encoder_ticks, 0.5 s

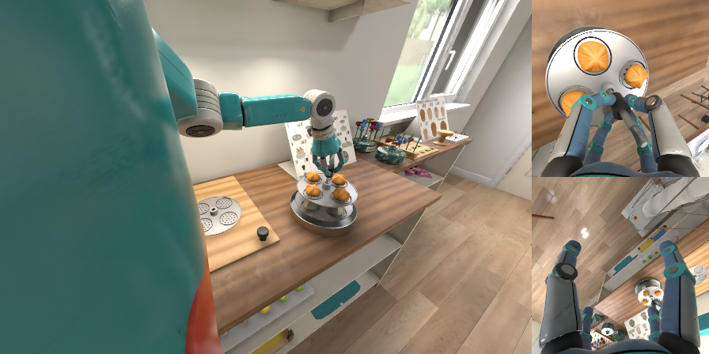R joints 92 33 -48 93 98 -115 -8, 412 -73 550, 0 0 -100, 0 100 0, 126, tips 0 -73 123, 72 0 123, 0 72 123, -72 0 123. L joints 29 45 -23 78 -128 71 44, 550 407 189, 36 -10 -93, 83 49 27, 19, tips 0 17 124, 18 0 123, 0 -16 123, -15 0 123. Torso joints 654. Base. Head 60 32. Camera 120 78 471, 42 74 -53, 87 -50 0
3095,2418,1496,3102,3168,741,1955,126,0,-73,123,72,0,123,0,72,123,-72,0,123,2378,2564,1786,2937,588,2854,2545,19,0,17,124,18,0,123,0,-16,123,-15,0,123,654,0,0,2048,2731,2411

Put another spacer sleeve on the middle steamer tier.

3094,2419,1496,3101,3167,741,1953,126,0,-73,123,72,0,123,0,72,123,-72,0,123,2287,2548,1814,2957,569,2680,2512,5,1,9,120,5,1,118,3,-8,120,-9,1,121,654,0,0,2048,2730,2411
